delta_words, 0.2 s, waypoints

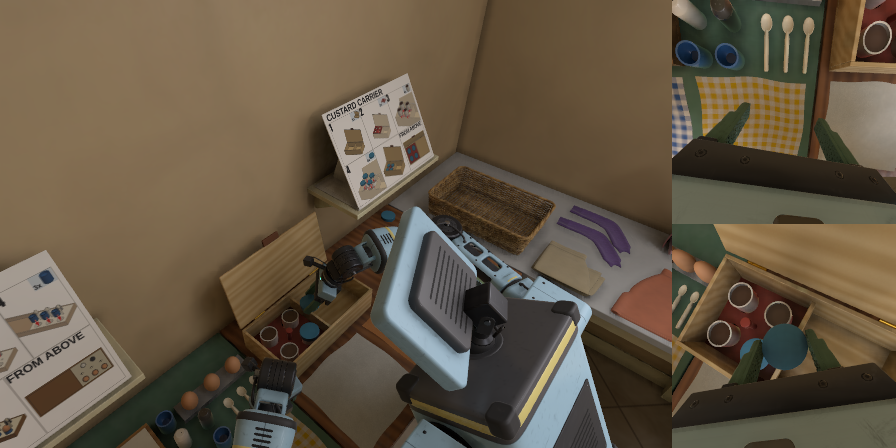R -80 1014 827, -54 84 2, 2 0 100, 58. L -145 992 485, -13 98 17, 79 0 62, 91. Base. Camera 1141, 0 65 76, 100 0 0

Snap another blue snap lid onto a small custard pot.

R left 32 down 2 near 16 ccw 1 close 10 L right 0 tipaway 0 B500500500
